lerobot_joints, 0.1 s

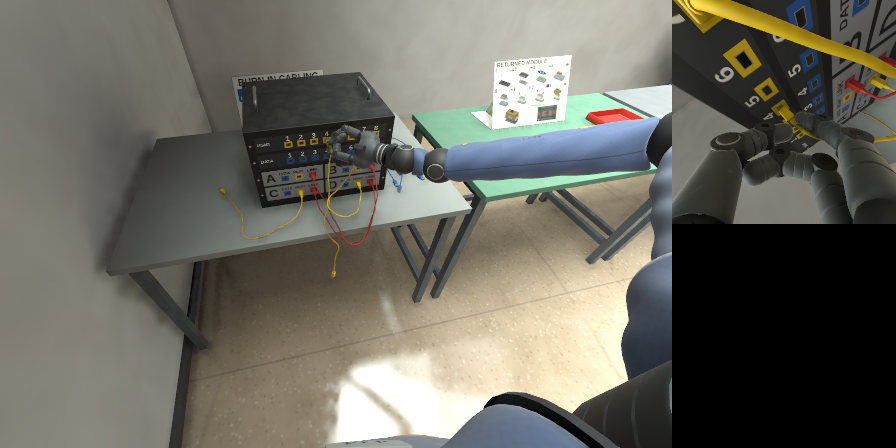R joints 88 58 -116 104 19 -8 -59, 947 -208 1075, 78 61 -15, -48 41 -78, 0, tips 0 0 168, 15 23 178, -15 -24 119. Torso joints 750. Base. Head -14 46. Camera 134 -27 1567, 67 -16 -73, -24 -97 0
{"j1.pos": 87.8, "j2.pos": 57.8, "j3.pos": -115.9, "j4.pos": 104.3, "j5.pos": 18.9, "j6.pos": -7.7, "j7.pos": -58.7, "grip.pos": 0, "thumb_x.pos": 0.0, "thumb_y.pos": -0.2, "thumb_z.pos": 168.1, "index_x.pos": 15.2, "index_y.pos": 23.3, "index_z.pos": 178.0, "middle_x.pos": -15.2, "middle_y.pos": -24.5, "middle_z.pos": 119.2, "t1.pos": 750.4, "forward.pos": 0.0, "left.pos": 0.0, "turn_left.pos": 0.0, "pan.pos": -13.7, "tilt.pos": 46.2}

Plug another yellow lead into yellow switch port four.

{"j1.pos": 87.9, "j2.pos": 57.6, "j3.pos": -115.7, "j4.pos": 104.0, "j5.pos": 18.6, "j6.pos": -7.6, "j7.pos": -58.4, "grip.pos": 0, "thumb_x.pos": 0.0, "thumb_y.pos": 16.0, "thumb_z.pos": 157.0, "index_x.pos": 15.2, "index_y.pos": 2.1, "index_z.pos": 169.1, "middle_x.pos": -15.2, "middle_y.pos": -25.2, "middle_z.pos": 118.7, "t1.pos": 750.3, "forward.pos": 0.1, "left.pos": 0.0, "turn_left.pos": 0.0, "pan.pos": -13.6, "tilt.pos": 46.2}
